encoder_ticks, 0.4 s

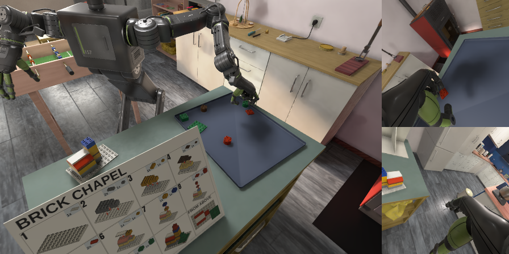R joints 109 47 -87 137 -106 92 -91, 378 -129 227, 0 0 -100, 100 0 0, 96, tips 15 -12 123, 21 106 124, 4 106 125, -13 107 122, -28 104 102. L joints 79 132 -97 119 51 -76 101, 105 657 83, 2 0 -100, 24 -97 1, 23, tips 17 -21 107, 16 -73 108, 6 -44 75, -10 -40 66, -21 -39 59. Torso joints 420. Base. Camera 859 588 626, -71 -16 -69, -22 98 1
3292,2585,1055,3604,847,3090,1014,96,15,-12,123,21,106,124,4,106,125,-13,107,122,-28,104,102,2947,3553,946,3405,2631,1178,3199,23,17,-21,107,16,-73,108,6,-44,75,-10,-40,66,-21,-39,59,420,0,0,2048

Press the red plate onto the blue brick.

3293,2586,1055,3604,848,3090,1013,96,15,-12,123,21,106,124,4,106,125,-13,107,122,-28,104,102,2975,3548,856,3282,2617,1205,3259,23,16,-21,106,16,-73,108,6,-44,75,-9,-40,66,-21,-39,59,420,0,0,2048
